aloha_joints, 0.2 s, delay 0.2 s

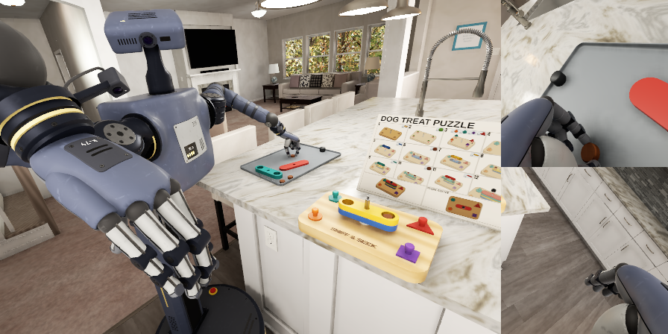R joints 45 124 -30 123 112 -58 15, 366 -439 1233, 0 0 -100, 100 0 0, 96, tips 15 -12 123, 21 106 124, 4 106 125, -13 107 122, -28 104 102. L joints 76 117 -107 112 54 -29 48, 300 610 935, 0 0 -100, -87 -50 0, 10, tips 15 -30 124, 16 -65 125, 7 -44 71, -10 -41 63, -21 -39 58. Torso joints 760. Base. Camera 540 -584 1409, -35 85 -40, 94 34 -9
[1.323, 2.048, -1.872, 1.951, 0.940, -0.511, 0.830, 0.10, 0.015, -0.030, 0.124, 0.016, -0.065, 0.125, 0.007, -0.044, 0.071, -0.010, -0.041, 0.063, -0.021, -0.039, 0.058, 0.792, 2.166, -0.515, 2.140, 1.956, -1.009, 0.255, 1.00, 0.015, -0.012, 0.123, 0.021, 0.106, 0.124, 0.004, 0.106, 0.125, -0.013, 0.107, 0.122, -0.028, 0.104, 0.102, 0.760, 0.000, 0.000, 0.000]

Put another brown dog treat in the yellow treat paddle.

[1.336, 2.062, -1.794, 2.047, 0.954, -0.622, 0.839, 0.00, 0.016, -0.034, 0.123, 0.016, -0.061, 0.124, 0.007, -0.044, 0.069, -0.010, -0.041, 0.063, -0.021, -0.039, 0.056, 0.789, 2.165, -0.508, 2.136, 1.960, -1.015, 0.254, 1.00, 0.015, -0.012, 0.123, 0.021, 0.106, 0.124, 0.004, 0.106, 0.125, -0.013, 0.107, 0.122, -0.028, 0.104, 0.102, 0.758, 0.000, 0.000, 0.000]
